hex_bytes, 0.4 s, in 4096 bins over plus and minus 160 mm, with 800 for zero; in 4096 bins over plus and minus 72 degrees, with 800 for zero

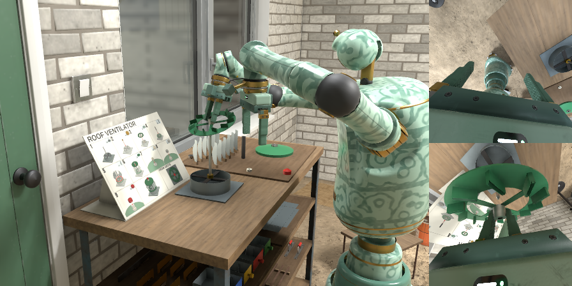R -16 342 1493, -27 92 -27, 72 1 -69, 24. L 109 307 1131, 0 100 0, -28 0 96, 110. Base. Camera 621, 0 28 96, 100 0 0

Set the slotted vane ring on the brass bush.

87A7FA94D81C639831FFF802801801800800800000800800800
